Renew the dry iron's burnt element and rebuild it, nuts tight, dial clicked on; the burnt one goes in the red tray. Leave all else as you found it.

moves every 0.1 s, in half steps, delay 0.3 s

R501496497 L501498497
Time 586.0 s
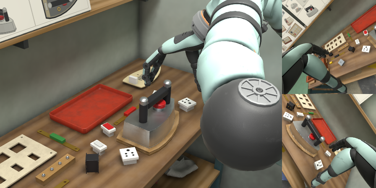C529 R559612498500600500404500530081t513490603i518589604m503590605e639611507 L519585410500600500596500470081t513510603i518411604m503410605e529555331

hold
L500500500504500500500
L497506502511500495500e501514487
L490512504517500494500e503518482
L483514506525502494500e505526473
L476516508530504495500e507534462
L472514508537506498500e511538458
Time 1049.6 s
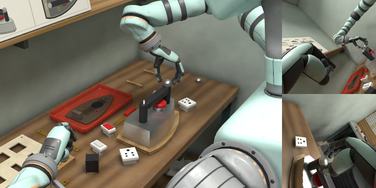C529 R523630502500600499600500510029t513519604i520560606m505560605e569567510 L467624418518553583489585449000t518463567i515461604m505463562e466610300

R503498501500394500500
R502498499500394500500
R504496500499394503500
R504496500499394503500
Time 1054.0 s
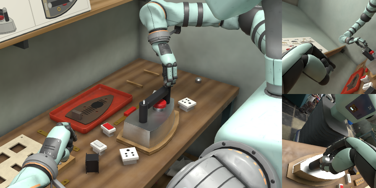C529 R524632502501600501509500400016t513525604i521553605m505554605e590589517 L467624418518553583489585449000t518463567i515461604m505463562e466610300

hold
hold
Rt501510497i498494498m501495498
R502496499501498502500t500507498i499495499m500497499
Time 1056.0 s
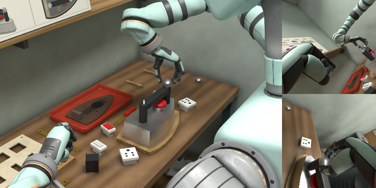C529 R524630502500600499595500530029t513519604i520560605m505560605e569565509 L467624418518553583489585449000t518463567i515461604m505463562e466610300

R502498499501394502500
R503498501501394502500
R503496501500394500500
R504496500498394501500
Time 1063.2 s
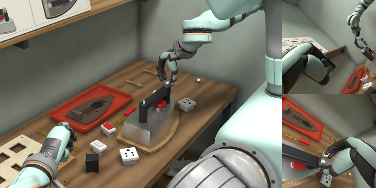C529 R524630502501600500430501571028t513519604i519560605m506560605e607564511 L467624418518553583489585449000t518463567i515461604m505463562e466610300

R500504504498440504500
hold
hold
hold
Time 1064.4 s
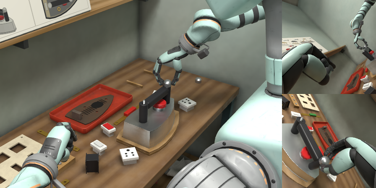C529 R524631502500600499403500525020t512522604i520555605m506555605e617568509 L467624419518553583489585449000t518463567i515461604m505463562e466610300

R501498497502612499500t501514497i499496499m499496498
R501496497502614499500t502516495i499493498m500493497
R500496500502616499500e377474497
R500496500502616499500t504515496i499493498m500494498
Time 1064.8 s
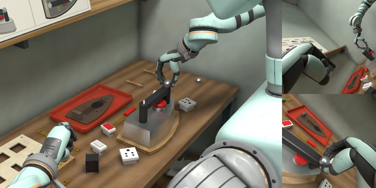C529 R524632502500600499441501580018t512523604i520554605m505553604e604565512 L467624419518553583489585449000t518463567i515461604m505463562e466610300

R500496500501616497500
R499496498501614497500
R500496500501614497500
R500496500501614497500
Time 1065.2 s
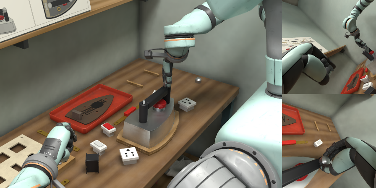C529 R524632502499600499523501597016t511524604i520553605m505552604e581561510 L467624418518553583489585449000t518463567i515461604m505463562e466610300

R500498500499616498500
R500498500500616500500
R501496502500614500500
R501498502499614498500
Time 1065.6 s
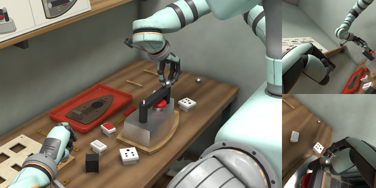C529 R524632502500600500589500545015t510525604i520553605m505553605e570565509 L467624418518553583489585449000t518463567i515461604m505463562e466610300

R501498502497616499500t506514496
R501498502498616501500e538570526
R503498501498614501500
R504498502498614501500i498491497m500493497
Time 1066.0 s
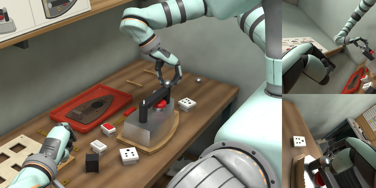C529 R523632502500600500592500461015t511526604i520554605m505553605e571575513 L467624418518553583489585449000t518463567i515461604m505463562e466610300

R504498502498616501500
R503498501498616501500
R503498501498616501500
R503496501498608501500
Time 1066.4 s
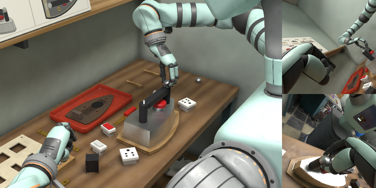C529 R523632502501600501530500405015t511526604i520554605m506553605e585589517 L467624418518553583489585449000t518463567i515461604m505463562e466610300

R502496499498568504500t508514495
R502496499498526504500
Rt512514496i498492498
hold
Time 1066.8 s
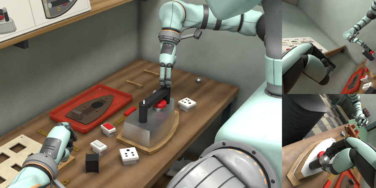C529 R523632502501600500460500408015t508526604i520553605m506553605e602593517 L468624418518553583489585449000t518463567i515461604m505463562e466610300

Rt509510497i498494498m499495498
Rt503504499i499498499m500498499
R503496498t499500500i500500499m500501500
Rt500499500i500501500m501502500
Rt500498500i500501500m500503500
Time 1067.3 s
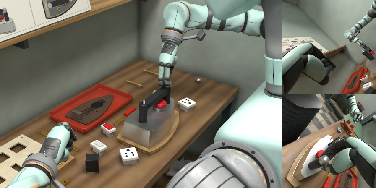C529 R523632502500600499458499409015t508526604i521554605m505552604e603593517 L467624419518553583489585449000t518463567i515461604m505463562e466610300

Rt501497500i500502500m500503500
Rt502493500i500506500m500507500
Rt504491500i500508500m500508500
Rt504493501i499505501m500506501
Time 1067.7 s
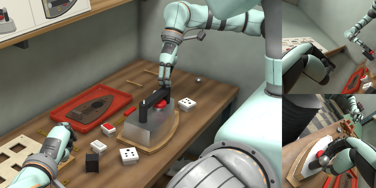C529 R523632502500600499458499409020t507523604i521556605m506555605e603593517 L467624419518553583489585449000t518463567i515461604m505463562e466610300

Rt504496501
R502494499i499500500
R502474499
R504454502500496500500
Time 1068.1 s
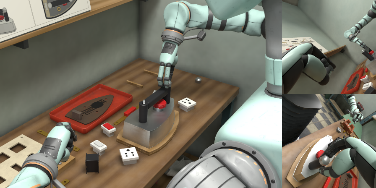C529 R524632502500600499458499409035t511515604i520563606m506563605e603593517 L467624419518553583489585449000t518463567i515461604m505463562e466610300

R514446519502482499500i500501500
R524450542502466499500
R539474570500442500500
R551502593500422500500
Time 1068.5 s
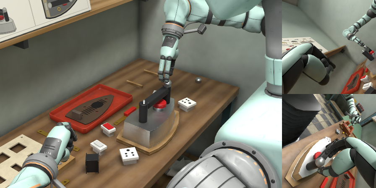C529 R525624504500600500463500407035t512515605i520563605m506563605e602589517 L467624418518553583489585449000t518463567i515461604m505463562e466610300

R555522602502412499500
R555530602502412499500
R556532600502412499500
R557532601503412498500
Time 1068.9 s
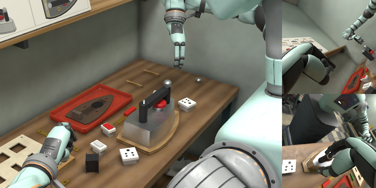C529 R535624523499600499516500401035t512515605i520563605m506563605e594583517 L467624419518553583489585449000t518463567i515461604m505463562e466610300

R560532602503412498500
R560532602504412500500
R556542600504414500500
R551558593503420498500
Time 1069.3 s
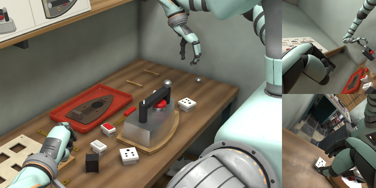C529 R547631545499600498573499431035t512515605i520563605m506563605e583575515 L467624418518553583489585449000t518463567i515461604m505463562e466610300

R540578572503438498500
R529588550504456500500
R517576527503474501500
R508556509503488501500
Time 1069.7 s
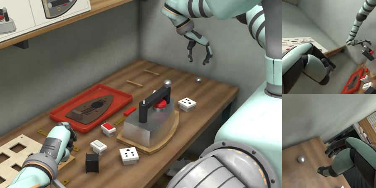C529 R557645565500600498598500480035t512515605i520563605m506563605e581581516 L467624419518553583489585449000t518463567i515461604m505463562e466610300

R506530501
hold
hold
hold
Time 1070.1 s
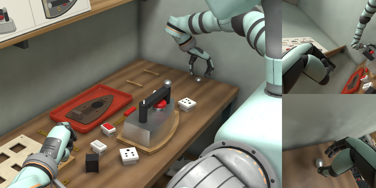C529 R559658569500600499600500492035t512515605i520563605m506563605e581589517 L467624419518553583489585449000t518463567i515461604m505463562e466610300

R501512497
R499526498
R499526498
R501520497
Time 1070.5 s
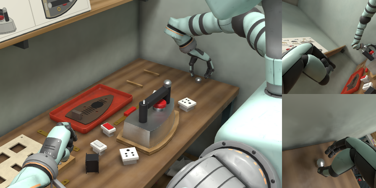C529 R559659569500600499600500493035t512515605i520563605m506563605e581590517 L467624419518553583489585449000t518463567i515461604m505463562e466610300

R502510496
hold
R502508499500498500500t500501500m500501500
R502508499
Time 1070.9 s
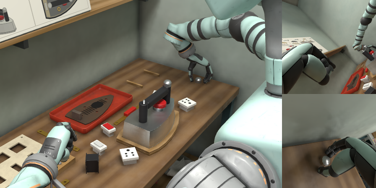C529 R559663569500600500600500492035t513515605i520563605m506562605e579593516 L467624418518553583489585449000t518463567i515461604m505463562e466610300

hold
Rt499503500i500498500m500498500
R502504499t499509500i500492500m500492500
R500500500t499512500i500488500m500489500
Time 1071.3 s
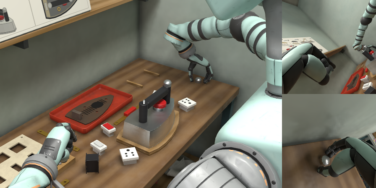C529 R559663569500600500600500493035t513515605i520563605m506563605e580593516 L467624418518553583489585449000t518463567i515461604m505463562e466610300

Rt499505500i500495500m500498500
R504500500t500510498i500497499m500497499
Rt501516496i499495499m499494498
Rt502520494i499493498m499491497
Rt502516495i499492498
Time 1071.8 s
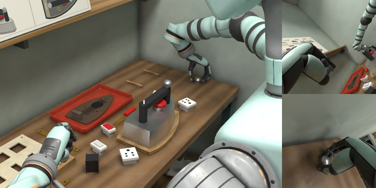C529 R558663569499600500600501493023t512520605i520555605m506555605e580592516 L467624418518553583489585449000t518463567i515461604m505463562e466610300

hold
Rm500494498
R502496499
R501476497
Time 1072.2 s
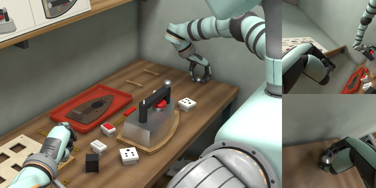C529 R559663569500600500600500493016t512525604i520555605m505553604e580592516 L467624418518553583489585449000t518463567i515461604m505463562e466610300

R501452494
R498420489500494500500
R493396481500484500500
R484390463500466500500
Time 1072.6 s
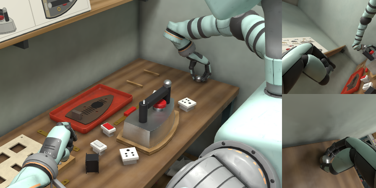C529 R559658569500600500600500493016t513526604i520555605m505553605e581589517 L467624419518553583489585449000t518463567i515461604m505463562e466610300

R472398444500446500500
R458424422499422498500
R449450404499404498500
R443470394499394498500t501514496i499492498
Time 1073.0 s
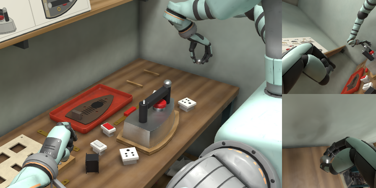C529 R555636562499600501598501519016t513526604i520555605m505553605e590572515 L467624419518553583489585449000t518463567i515461604m505463562e466610300

R441480391497392499500
R441484391497390499500
R441484391498390501500
R440484389498390501500
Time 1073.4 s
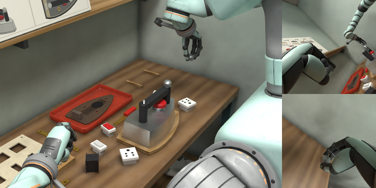C529 R542629540500600501557499582016t512526604i520555605m505553605e601565512 L467624418518553583489585449000t518463567i515461604m505463562e466610300

R441484388497390499500
R442484390497388499500
R441484391498388501500e501494497
R441484391497388502500
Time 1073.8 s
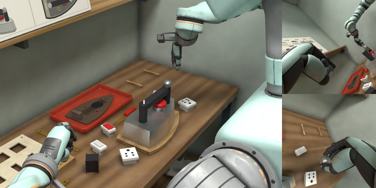C529 R529626516501600501478499598016t512526604i520555605m505553605e605564511 L467624418518553583489585449000t518463567i515461604m505463562e466610300

R441486391496388500500
R443492394498392501500
R447498401497400502500
R460508426497424502500
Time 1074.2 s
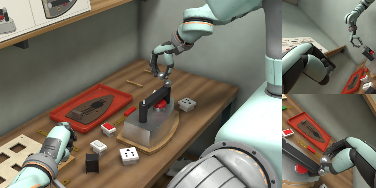C529 R516623493501600501413500549016t512526604i520555605m505553605e603563511 L467624418518553583489585449000t518463567i515461604m505463562e466610300

R476516454497452502500e462506503
R490514476497476502500t502513496i498491497e477502501
hold
hold
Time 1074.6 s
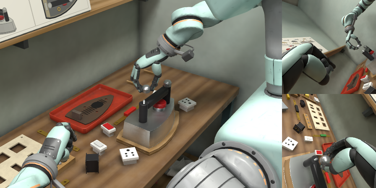C529 R506626477501600501400501494016t512526604i520555605m505553605e593563512 L467624418518553583489585449000t518463567i515461604m505463562e466610300

hold
hold
hold
hold
R503498501
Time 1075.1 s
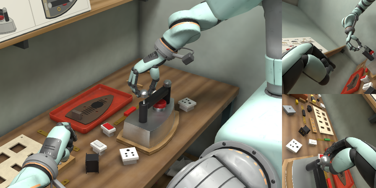C529 R506626476500600500400500491016t512526604i520555605m505553605e593563512 L467624418518553583489585449000t518463567i515461604m505463562e466610300

hold
R502498499
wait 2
R503502501
R503508501
R503510501
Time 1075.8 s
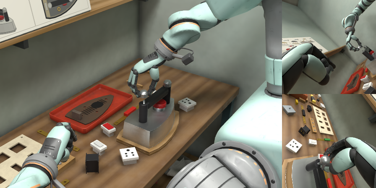C529 R506627476500600500400500491016t512526604i520555605m505553605e593564512 L467624418518553583489585449000t518463567i515461604m505463562e466610300

R503508501
R503504498
R503504498
R502504499
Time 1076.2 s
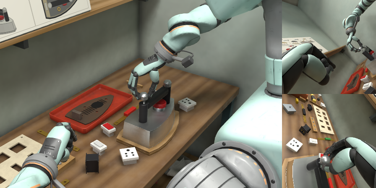C529 R506629476500600500400500491016t512526604i520555605m505553605e592565512 L467624418518553583489585449000t518463567i515461604m505463562e466610300

R502504499
hold
hold
hold
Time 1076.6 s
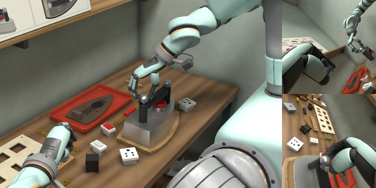C529 R506631476500600500400500491016t512526604i520555605m505553605e592565513 L467624418518553583489585449000t518463567i515461604m505463562e466610300

R500500500502516499500
R500504500502536499500t501512497
R500502500500568500500i499492498
R501500497500596500500i499493498m500496498
R499500498500610500500
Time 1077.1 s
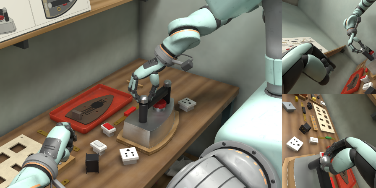C529 R506631476500600500400500499016t512525604i520554605m505552604e590565513 L467624418518553583489585449000t518463567i515461604m505463562e466610300

R500500500501614502500e392472464
R500498500503614501500
R500498500502612499500t505513496i499495498m500497499
R500500500502612499500
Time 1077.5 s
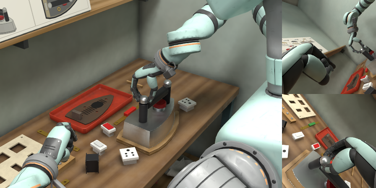C529 R506631476500600499424501565015t510524604i520553605m505552604e573561509 L467624418518553583489585449000t518463567i515461604m505463562e466610300

R500500500502614499500
R500498500502614499500
R500498500502612499500t507513497m500496499
R501500502502612499500e466538491
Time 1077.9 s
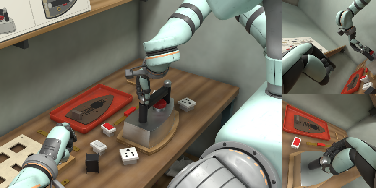C529 R506631476500600499499501600016t509524604i520553604m505552604e554560499 L467624418518553583489585449000t518463567i515461604m505463562e466610300

R501500502500612500500
R501500502500612500500
R501500502500614500500
R501500502500614500500
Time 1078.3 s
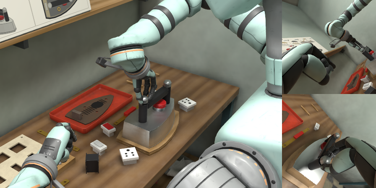C529 R506631476500600500574500567016t510525604i520554604m505553605e547566497 L467624418518553583489585449000t518463567i515461604m505463562e466610300

R504500502500612500500t504511497i498492498m500495498
R504500502500612500500
R504500502498612501500e546584539
R504500502498614501500
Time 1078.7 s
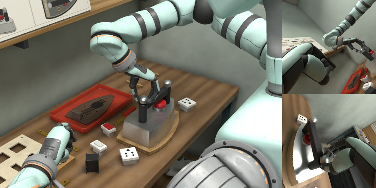C529 R506631475500600501599500489016t512526604i520555605m505553605e549580503 L467624418518553583489585449000t518463567i515461604m505463562e466610300

R504500502498614501500
R506500501497614499500
R506498501497614499500
R506494501498614501500e571578507
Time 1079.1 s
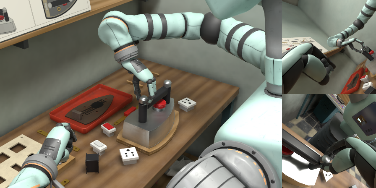C529 R505631476500600501557501418016t513525604i519555605m505552604e561598511 L467624418518553583489585449000t518463567i515461604m505463562e466610300

R504490500498606501500
R504490500497566502500
hold
R503492498500504500500
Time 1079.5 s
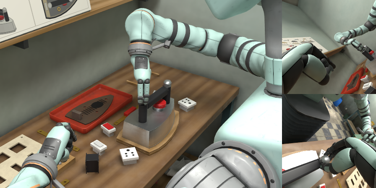C529 R506631476500600501468501405016t512525604i519554605m505552605e576614513 L467624419518553583489585449000t518463567i515461604m505463562e466610300

hold
hold
R504492500498484501500t502509498i500494499m500497499
R504488500500464500500t501503499i500498499m500499499
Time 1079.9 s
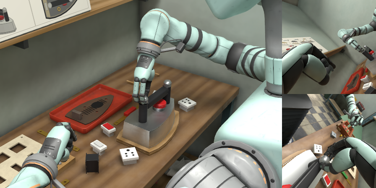C529 R506631476500600501458501409016t512525604i519554605m505552605e578615513 L467624419518553583489585449000t518463567i515461604m505463562e466610300

R502486499500432500500t500499500i500500499m500501500
R502486499500404500500t499498500i499501500m500501500
R502488499500392500500t499498500i499501500m500502500
R502494499500388500500t499497500i500502500m500502500
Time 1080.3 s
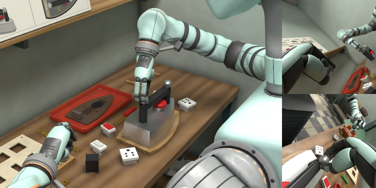C529 R506630476500600500477500403017t513525605i520556605m505553605e573610513 L467624419518553583489585449000t518463567i515461604m505463562e466610300

R502498499500388500500t500495500i500504500m500505500
R502498499503388501500i501503500
R503496498501388502500m500504500
R503496498501388502500
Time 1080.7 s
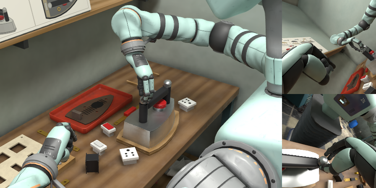C529 R506629476500600499556499417022t512522605i519557605m505555605e558592509 L467624418518553583489585449000t518463567i515461604m505463562e466610300

R503498501503388501500
R503498501503388501500
R503498501500386500500e485448469
R504500500500386500500
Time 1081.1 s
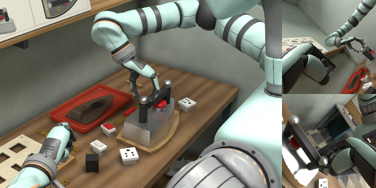C529 R506629476500600500599500486028t513519605i520560605m505560605e548572500 L467624418518553583489585449000t518463567i515461604m505463562e466610300

R503498501501388502500
R503496501501388502500
R504498500500388500500
R504498500500390500500
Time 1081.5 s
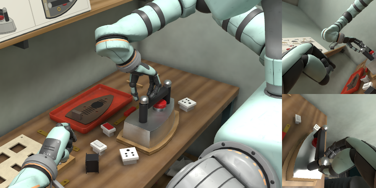C529 R506629476500600500575500566029t513519605i520560605m505560605e548561496 L467624418518553583489585449000t518463567i515461604m505463562e466610300

R503498501500390500500
R503498501500390500500e570506543
R503498501498390501500
R503498501498390501500
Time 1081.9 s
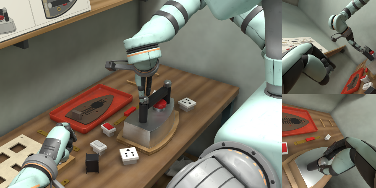C529 R506629476500600500500500600029t513519605i520560605m505560605e558555499 L467624418518553583489585449000t518463567i515461604m505463562e466610300

R503498501498390501500
R503498501498390501500
R503504501497390499500
R501510502496398500500
